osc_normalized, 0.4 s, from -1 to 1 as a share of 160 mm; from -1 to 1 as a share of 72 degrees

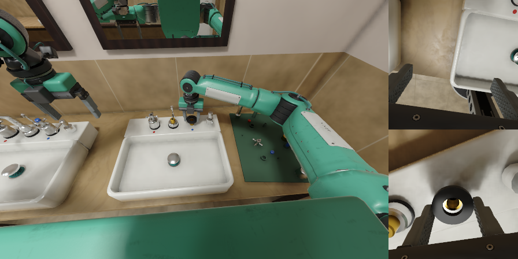R 602 -27 143, 0 0 -100, -17 -99 0, 55. L 446 334 351, 0 0 -100, 0 -100 0, 110. Base. Camera 132 -4 628, 63 -5 -77, -8 -100 0

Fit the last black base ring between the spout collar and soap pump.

[0.001, 0.000, -0.061, 0.000, 0.000, 0.000, 0.18, 0.000, 0.000, 0.000, 0.000, 0.000, 0.000, -1.00, 0.000, 0.000, 0.000]
